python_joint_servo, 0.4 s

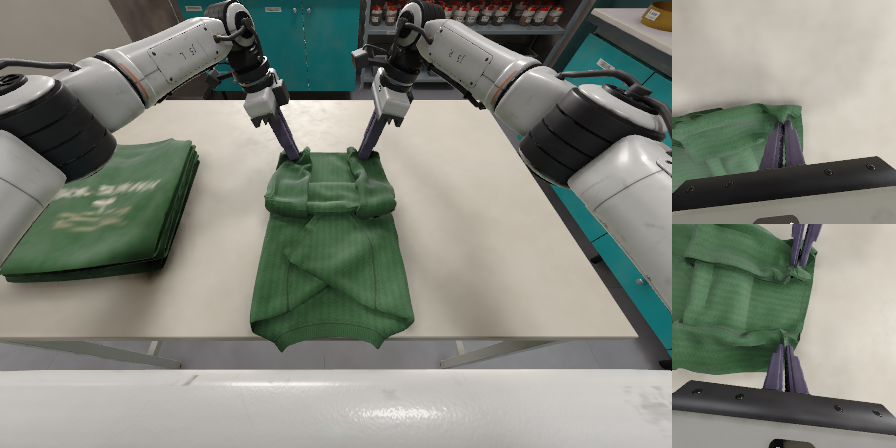R joints 85 7 -75 35 -91 87 -64, 634 -71 835, 0 26 -97, 100 3 0, 5. L joints 87 13 -84 40 -82 85 -62, 632 106 835, 0 -26 -97, 100 3 -1, 5. Torso joints 266. Base. Head 0 55. Camera 142 0 1225, 57 0 -82, 0 -100 0
right.servo_j([1.484, 0.113, -1.312, 0.606, -1.590, 1.522, -1.123])
right.gripper.move(0.005)
left.servo_j([1.527, 0.221, -1.470, 0.694, -1.435, 1.481, -1.079])
left.gripper.move(0.005)
torso.move(0.266)
base.move(0.000, 0.000, 0.000)
head.move(-0.001, 0.958)

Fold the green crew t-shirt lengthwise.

right.servo_j([1.482, 0.089, -1.327, 0.577, -1.606, 1.513, -1.129])
right.gripper.move(0.006)
left.servo_j([1.522, 0.198, -1.482, 0.663, -1.446, 1.480, -1.094])
left.gripper.move(0.007)
